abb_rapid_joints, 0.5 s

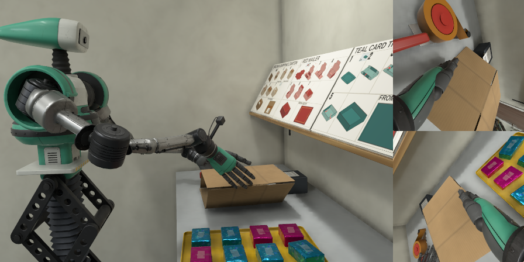R joints 60 33 -75 88 -136 41 -43, 600 7 206, 29 88 -37, 66 -47 -59, 28, tips 55 104 75, 27 144 97, 6 148 106, -17 146 96, -40 121 86. L joints 22 24 11 54 82 -61 45, 579 337 102, 41 -91 -2, -61 -29 74, 29, tips 55 -104 74, 27 -144 97, 5 -154 102, -20 -143 100, -41 -116 91. Torso joints 367. Base. Camera 458 -1188 503, 1 99 -14, 100 -2 -6
T_ROB_R: MoveAbsJ [60.4,33.2,-74.7,88.0,-136.4,40.9,-42.7], vmax, fine, tool0;
T_ROB_R: g_MoveTo 27.6;
T_ROB_R: Set_thumb [55.3,103.5,74.8];
T_ROB_R: Set_index [26.6,143.8,96.8];
T_ROB_R: Set_middle [5.5,148.5,106.2];
T_ROB_R: Set_ring [-17.3,145.6,95.7];
T_ROB_R: Set_little [-39.9,121.5,85.8];
T_ROB_L: MoveAbsJ [21.9,24.4,11.3,54.0,82.4,-60.6,44.9], vmax, fine, tool0;
T_ROB_L: g_MoveTo 29.4;
T_ROB_L: Set_thumb [55.2,-104.3,74.0];
T_ROB_L: Set_index [26.6,-143.8,96.8];
T_ROB_L: Set_middle [4.6,-153.5,101.8];
T_ROB_L: Set_ring [-20.4,-142.8,100.0];
T_ROB_L: Set_little [-40.9,-116.2,91.4];
Set_torso [366.6];
Set_base [0.0,0.0,0.0];

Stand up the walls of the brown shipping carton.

T_ROB_R: MoveAbsJ [62.2,31.0,-73.5,88.5,-134.0,42.6,-42.3], vmax, fine, tool0;
T_ROB_R: g_MoveTo 27.1;
T_ROB_R: Set_thumb [55.2,103.7,74.6];
T_ROB_R: Set_index [26.7,143.7,96.6];
T_ROB_R: Set_middle [0.3,149.0,106.4];
T_ROB_R: Set_ring [-14.9,136.8,104.8];
T_ROB_R: Set_little [-39.0,111.9,95.2];
T_ROB_L: MoveAbsJ [23.6,23.4,11.6,50.2,84.3,-62.9,44.2], vmax, fine, tool0;
T_ROB_L: Set_thumb [55.1,-104.4,73.9];
T_ROB_L: Set_index [26.7,-143.7,96.6];
T_ROB_L: Set_middle [4.8,-153.2,102.2];
T_ROB_L: Set_ring [-30.7,-130.6,108.1];
T_ROB_L: Set_little [-40.9,-116.6,91.7];
Set_base [0.0,0.2,0.0];
